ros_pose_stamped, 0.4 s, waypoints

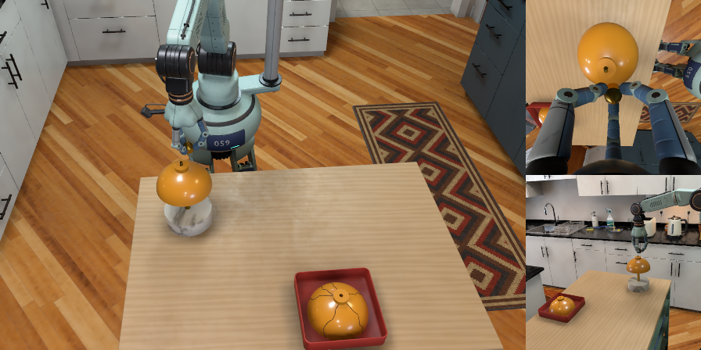R 449 -164 277, 1 0 -100, -79 61 -1, 21, tips 0 -18 146, 16 9 147, -17 10 146. Base. Camera 1434 -214 1115, -69 18 -70, 24 97 1
pose: {position: {x: 0.4487, y: -0.1638, z: 0.2770}, orientation: {x: -0.441, y: 0.898, z: -0.002, w: 0.003}}
gripper: {position: 0.0215}
thumb: {thumb_x: 0.0000, thumb_y: -0.0184, thumb_z: 0.1463}
index: {index_x: 0.0158, index_y: 0.0093, index_z: 0.1465}
middle: {middle_x: -0.0167, middle_y: 0.0101, middle_z: 0.1463}
base: {forward: 0.0000, left: 0.0000, turn_left: 0.000}

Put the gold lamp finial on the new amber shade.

pose: {position: {x: 0.4603, y: -0.1869, z: 0.2664}, orientation: {x: -0.452, y: 0.892, z: -0.005, w: 0.007}}
gripper: {position: 0.0069}
thumb: {thumb_x: 0.0000, thumb_y: -0.0077, thumb_z: 0.1413}
index: {index_x: 0.0018, index_y: 0.0008, index_z: 0.1391}
middle: {middle_x: -0.0028, middle_y: 0.0016, middle_z: 0.1390}
base: {forward: -0.0001, left: 0.0000, turn_left: 0.000}
